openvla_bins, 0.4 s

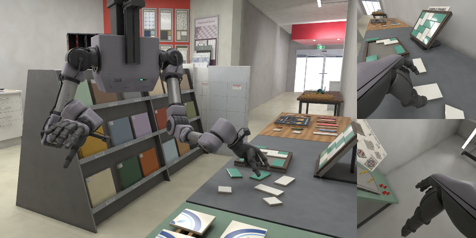R -313 98 803, -23 73 -64, 25 -59 -77, 96, tips 15 -12 123, 26 105 124, 5 106 125, -16 106 122, -40 102 103. L 320 199 1111, 40 88 -25, -63 7 -78, 40, tips 15 -9 124, 24 -83 126, 5 -43 74, -11 -40 66, -27 -38 60. Base. Camera 467, 1 -98 -18

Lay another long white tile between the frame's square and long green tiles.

128 128 128 128 128 128 255 128 128 128 128 128 128 128 128 128 128 128 128 128 128 128 136 161 125 128 128 128 103 128 128 128 128 129 128 128 128 128 128 128 128 128 128 128 128 128 128
